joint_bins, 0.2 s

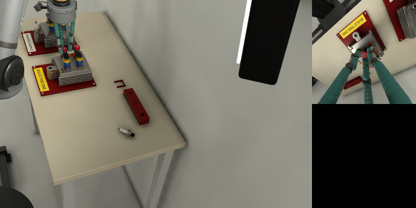R joints 7 -55 25 100 -17 64 23, 460 253 1001, 0 0 -100, -14 99 0, 29. Torso joints 780. Base. Camera 224 -830 1808, 40 59 -70, 89 -42 15

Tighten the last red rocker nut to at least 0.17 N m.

130 125 129 127 128 128 49 58 128 128 128 128
